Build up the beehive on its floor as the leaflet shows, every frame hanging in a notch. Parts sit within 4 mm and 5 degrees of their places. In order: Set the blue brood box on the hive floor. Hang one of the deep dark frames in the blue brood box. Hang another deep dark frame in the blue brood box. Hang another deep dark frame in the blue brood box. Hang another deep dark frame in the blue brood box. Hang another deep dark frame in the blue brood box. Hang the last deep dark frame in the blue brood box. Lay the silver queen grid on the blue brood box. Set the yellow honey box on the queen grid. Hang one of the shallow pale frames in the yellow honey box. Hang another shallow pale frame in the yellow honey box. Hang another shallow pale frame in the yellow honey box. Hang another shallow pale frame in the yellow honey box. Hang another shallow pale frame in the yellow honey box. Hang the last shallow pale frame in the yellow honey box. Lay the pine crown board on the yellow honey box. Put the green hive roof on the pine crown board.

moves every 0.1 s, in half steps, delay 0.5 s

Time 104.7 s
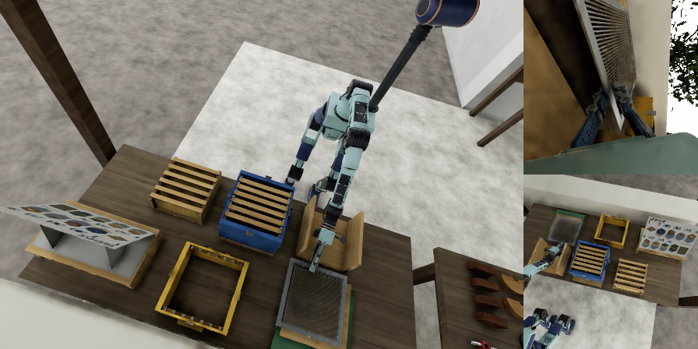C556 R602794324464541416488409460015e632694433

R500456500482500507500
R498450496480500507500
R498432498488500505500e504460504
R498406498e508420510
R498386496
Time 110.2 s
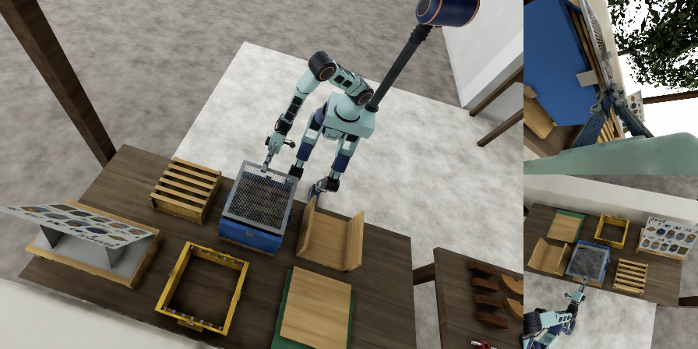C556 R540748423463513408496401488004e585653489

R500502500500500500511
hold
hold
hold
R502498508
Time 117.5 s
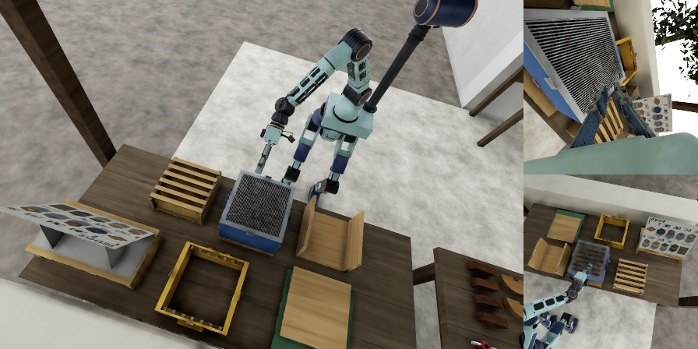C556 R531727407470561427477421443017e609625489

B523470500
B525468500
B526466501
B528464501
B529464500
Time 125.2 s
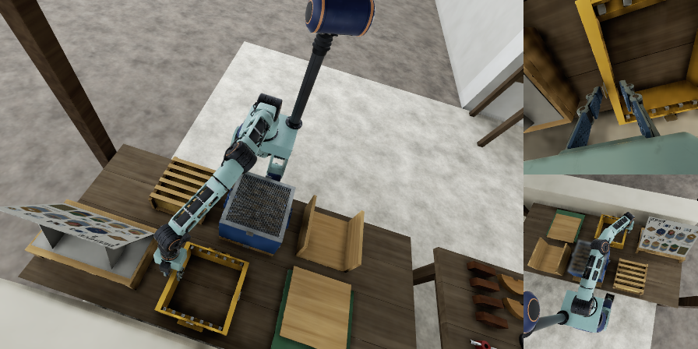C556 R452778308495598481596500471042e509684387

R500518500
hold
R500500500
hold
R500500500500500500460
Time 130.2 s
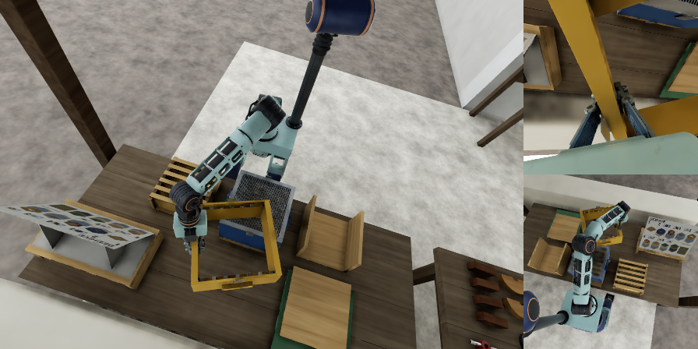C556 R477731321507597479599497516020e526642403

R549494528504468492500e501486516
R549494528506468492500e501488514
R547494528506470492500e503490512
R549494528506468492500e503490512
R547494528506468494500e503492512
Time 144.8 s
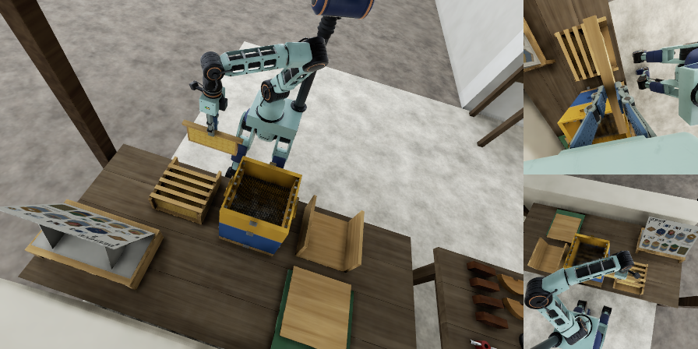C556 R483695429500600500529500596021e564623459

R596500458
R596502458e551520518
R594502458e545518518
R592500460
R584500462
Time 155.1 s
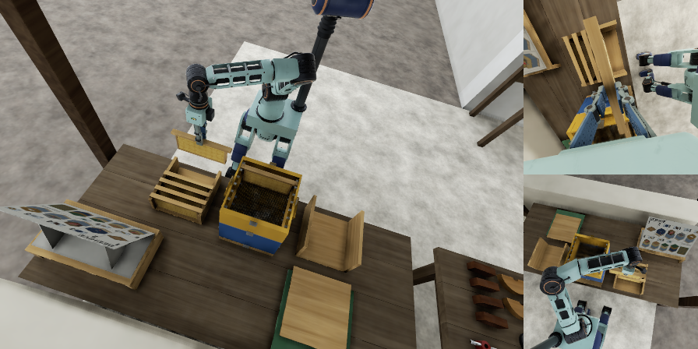C556 R471701422499600500529500596021e556630447

R598500460
R596500460
R598500460
R598500460
R594500460
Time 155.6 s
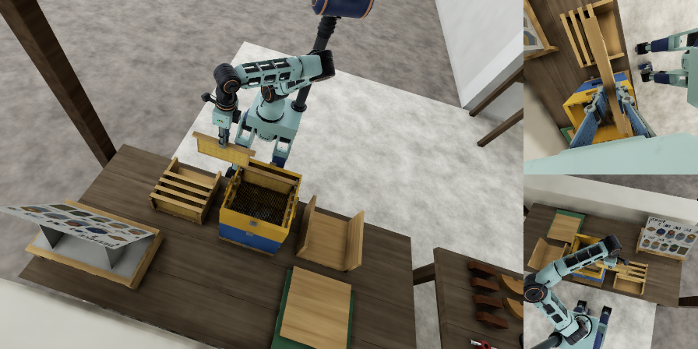C556 R495693412499600500528500596021e573629453

R590500462
R575500467
R555500478
R531500487
hold
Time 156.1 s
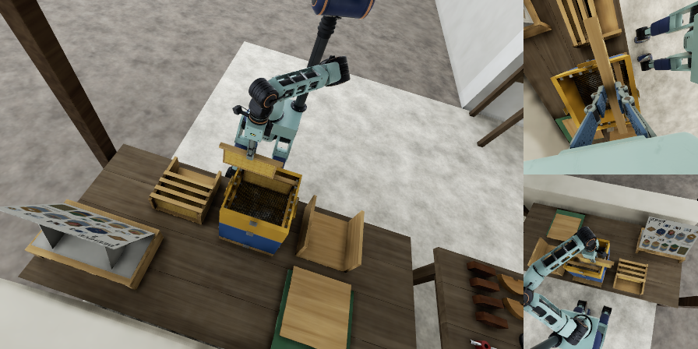C556 R522693401499600500529500596021e589635457

hold
hold
R500498500
R500502500
R500516500
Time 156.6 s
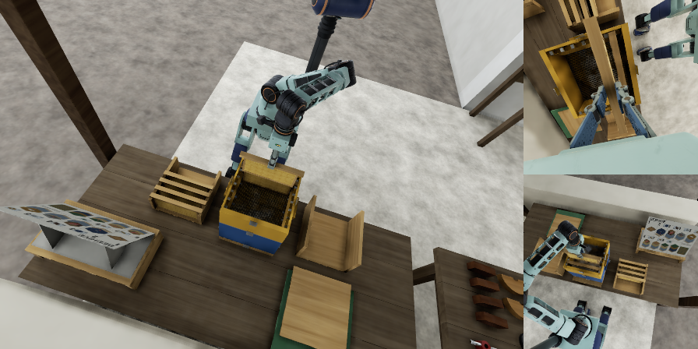C556 R540693394500600500529500596021e597639459

R500534500
R500558498
R500578498
R500588500
R502586500
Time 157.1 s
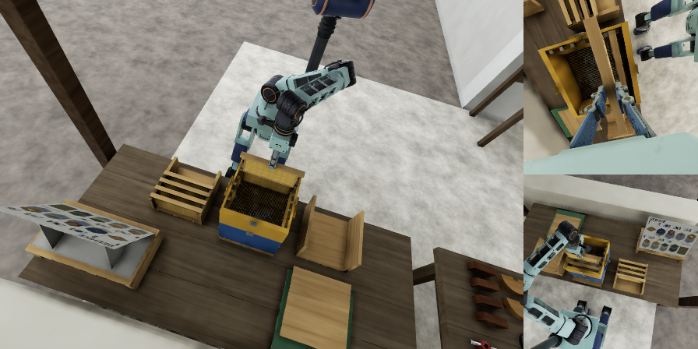C556 R540694394500600500528500596021e597639459

R500566500498500502500
R498542500
R500520502
hold
R500500500
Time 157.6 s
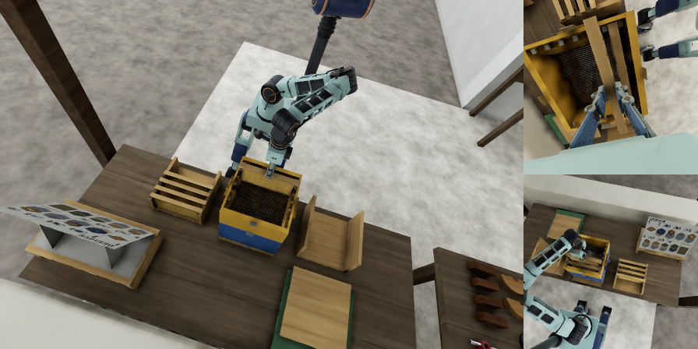C556 R540713394500600500528500596021e600643457

hold
R500500500
R500506500502500498500
R500512502
R500516500
R502516500
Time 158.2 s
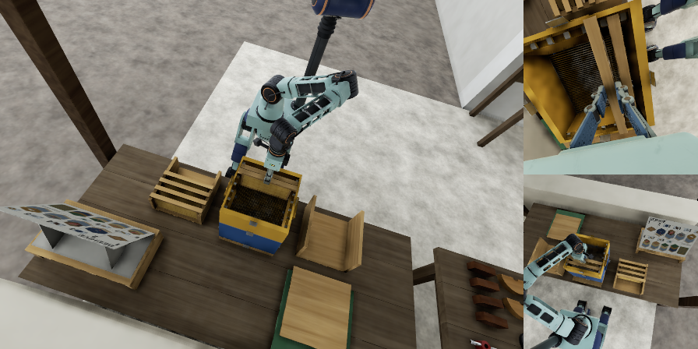C556 R540721394500600499528501596021e602647456

R500514500
R500512500
hold
hold
hold
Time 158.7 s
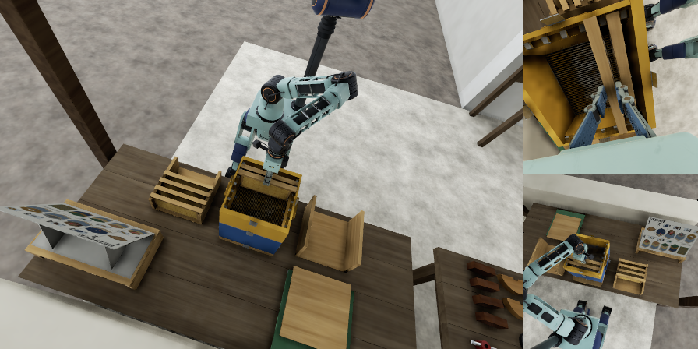C556 R540724394500600500528499596021e602647455

R500500500500500500510
R500500500500500500504
hold
hold
R500490500
R500474500
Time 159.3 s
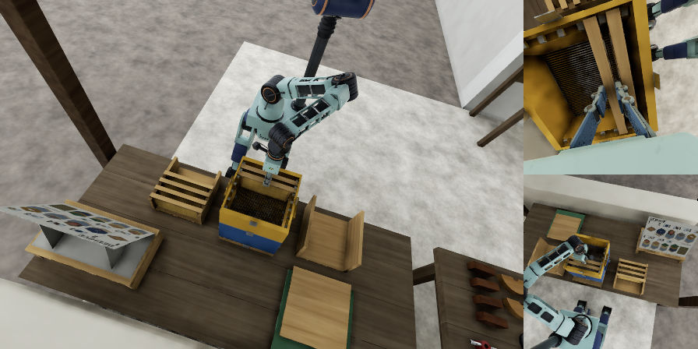C556 R540726394500600500528500596021e602648455

R492452502e494488504
R478432507
R453438514
R421466523
R399492528
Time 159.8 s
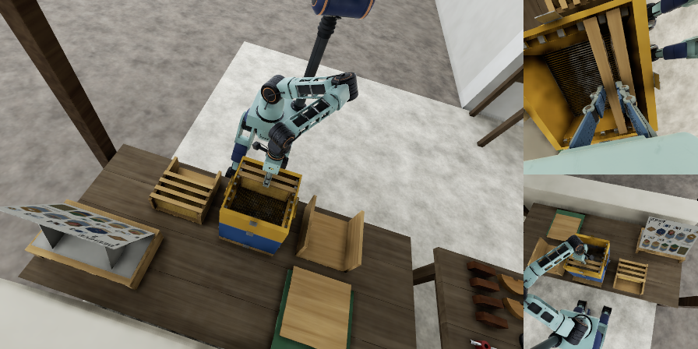C556 R540725394500600500528500596025e602648455

R395504529
R397510528
R397514530500500502500
R399524530
R401538528
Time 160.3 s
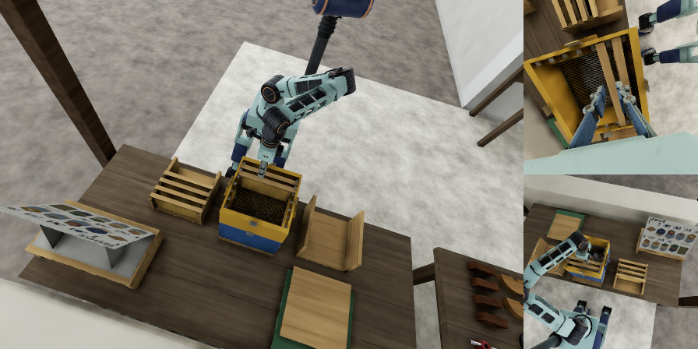C556 R530712397500600500528500596025e596642454

R409552526
R419564523e444522458
R425572521e446530458
R427578519
R429582519
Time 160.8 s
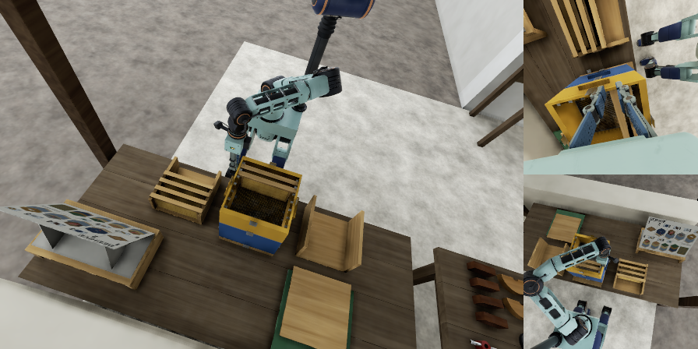C556 R502715405501600500528499596025e579639445

R431582521
R431580521
R431580521
R433578519
R437574517
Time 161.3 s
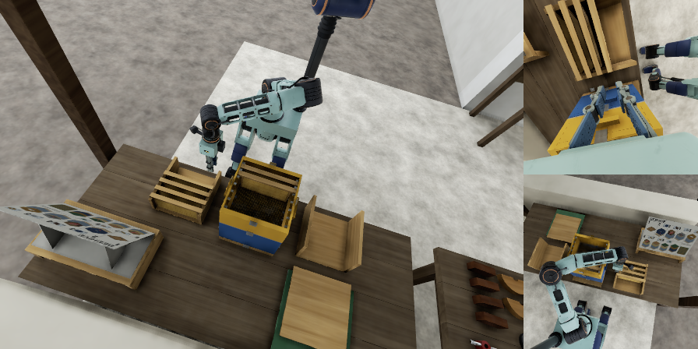C556 R479733411501600500528499596025e562644434

R447564516
R460544512
R478524505498500502500
R492510502
hold
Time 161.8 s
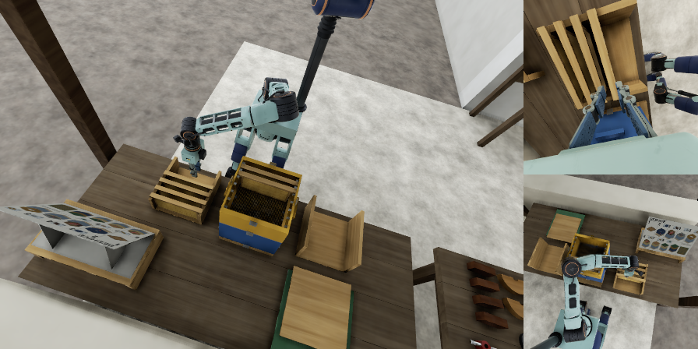C556 R460755416501600500528499596025e542655425

hold
hold
R500512498500500500508e500514494
R500528498
R500538500
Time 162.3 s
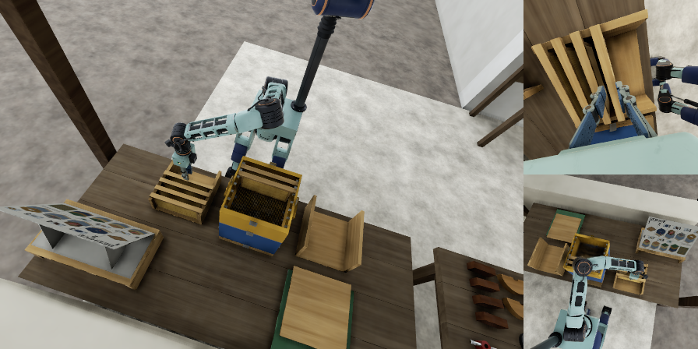C556 R451766419500600500528500596025e532662423

R498538500
R498536500
R500528500
R502516500
R500504500
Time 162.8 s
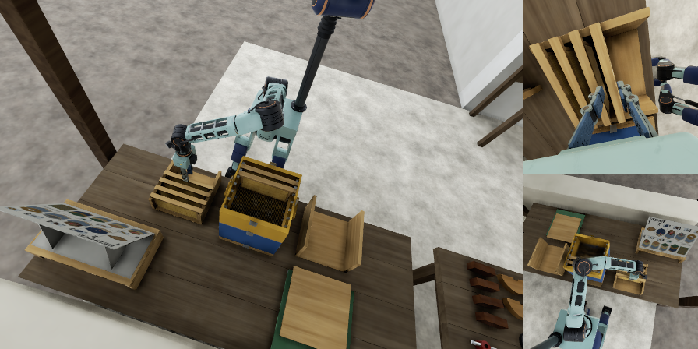C556 R451769418500600500528500596033e532664422

hold
hold
R500500500500500500467
hold
hold
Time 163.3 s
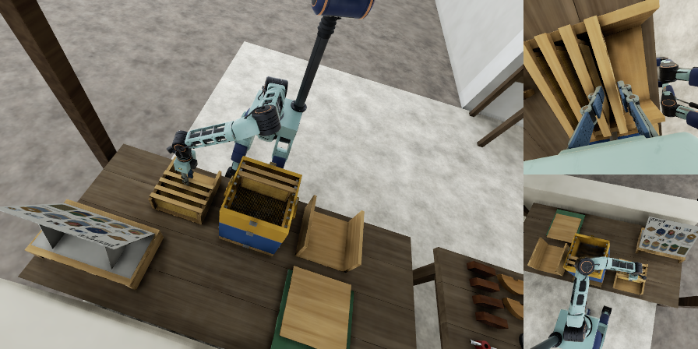C556 R451777418500600500528500596033e530668421

hold
hold
hold
R500492500
R500476500
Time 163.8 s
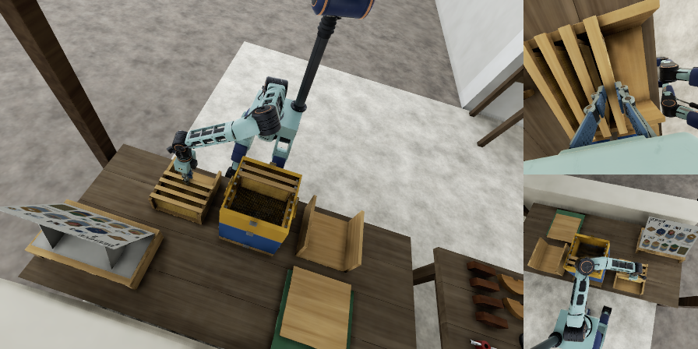C556 R451777418500600500528500596021e530668421

R500450500
R500424500
R502408500
R504396498
R510396496e527456519
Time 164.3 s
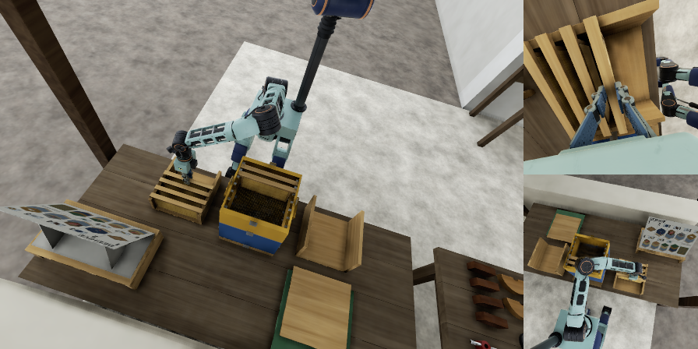C556 R451776418500600500528500596021e530668421

R514394495e531458519
R522398491
R528398489
R532402489
R531402487
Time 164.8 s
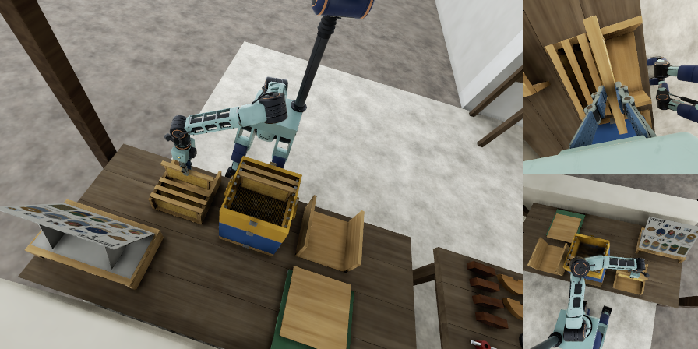C556 R451753418500600500528500596021e535657425

R531400487
R533402487
R539406484
R551412480
R565428473
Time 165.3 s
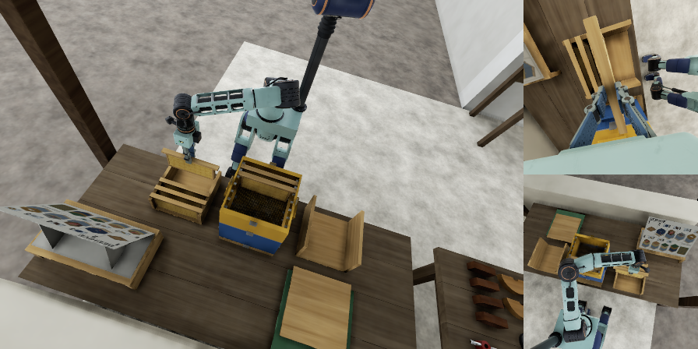C556 R458725416499600500528500596021e544645432

R579446469e555492518
R591466464
R594486462
R598496462
R598500462
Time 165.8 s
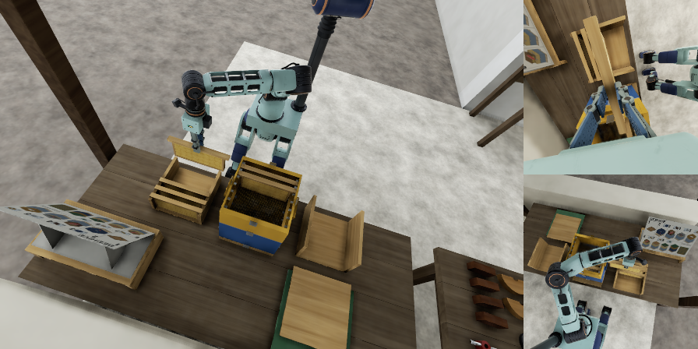C556 R470699411499600500528500596021e552636440

R596500460
R596500460
R598500462
R600500462
R596500462
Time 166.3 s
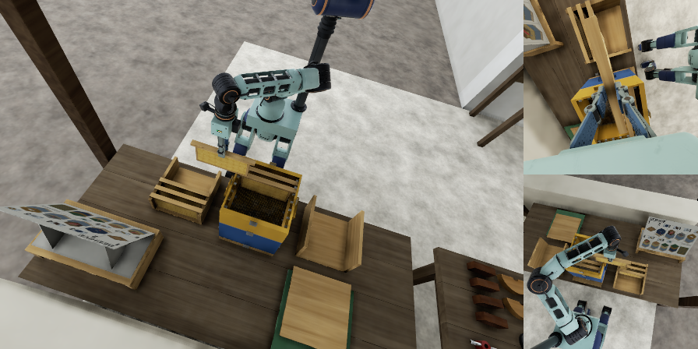C556 R495693401499600500528500596021e570635445

R589500464
R575500471
R555500478
R531500487
R512500495
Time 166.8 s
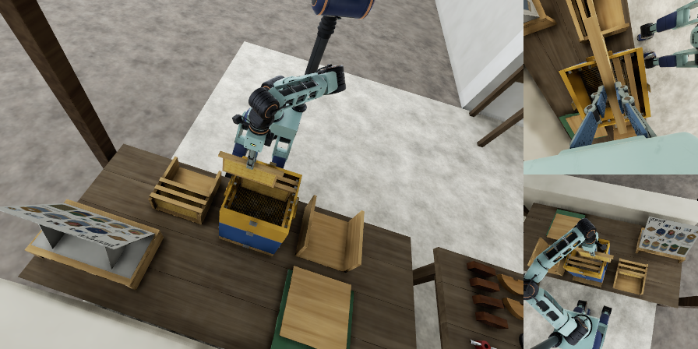C556 R522693391499600500528500596021e585638449

hold
hold
hold
R500514500e508510494
R500534500
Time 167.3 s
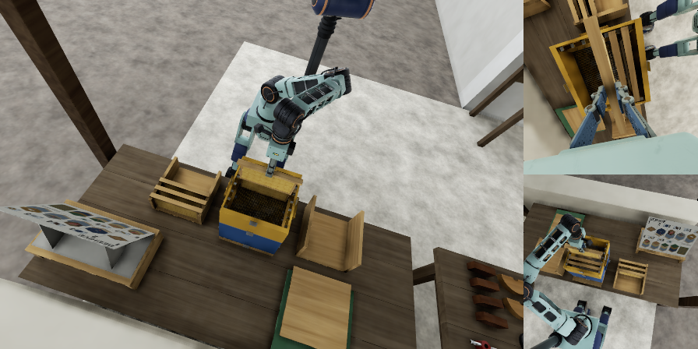C556 R537693385500600500528500596021e592641452

R500560498
R500578498
R498588500
R500586500
R500568500
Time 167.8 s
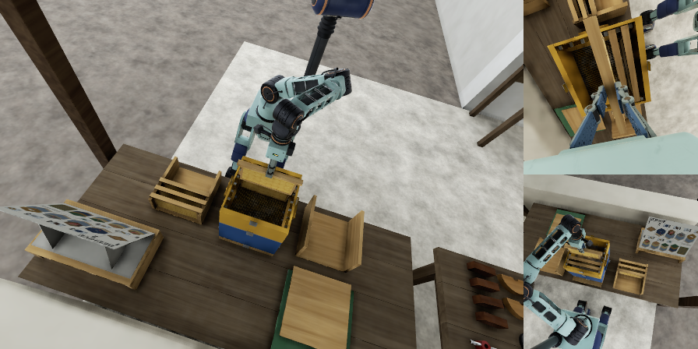C556 R538695385500600500528500596021e593642451

R500544500500502500500
R498520502
hold
hold
hold
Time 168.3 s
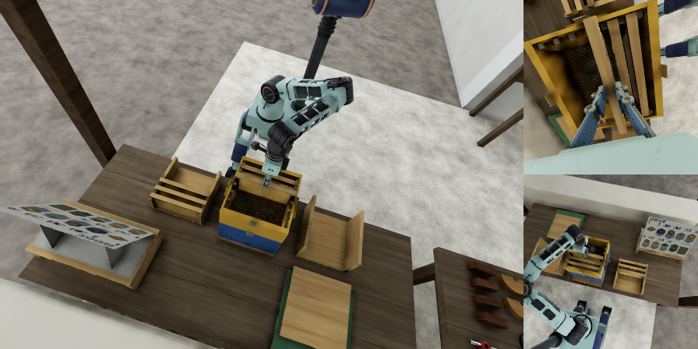C556 R538717385500600500528500596021e597649449

R502504500
R502512500500498502500
R500518500
R500516500
R500514500
R500512500
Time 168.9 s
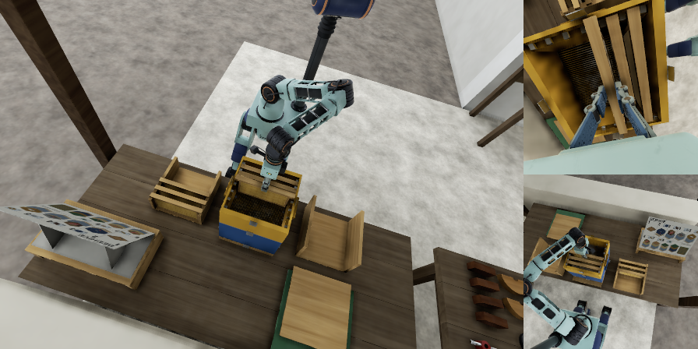C556 R537721385500600500529500596021e598651448

hold
R500502500
hold
hold
R500500500500500500510
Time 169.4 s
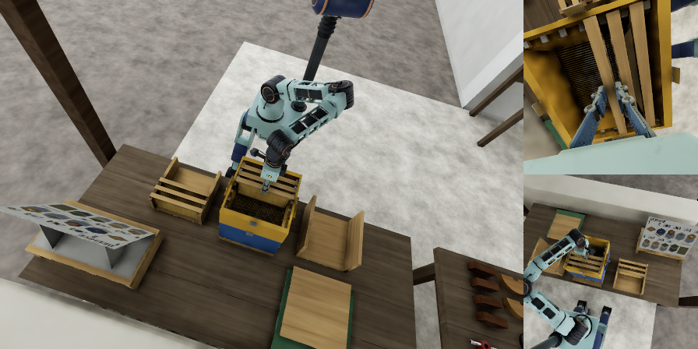C556 R538725385499600500528500596021e599652448

R500500500500500500504
hold
hold
R500496500
R500482500
R498464500
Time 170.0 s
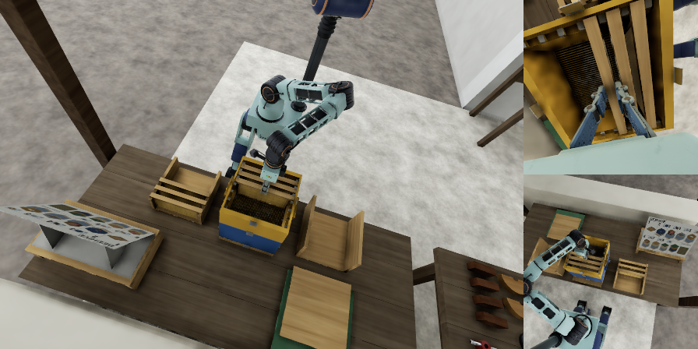C556 R538726385500600500528500596022e600653448

R484440505e486482503
R466430509
R437450517
R409480524
R395500527
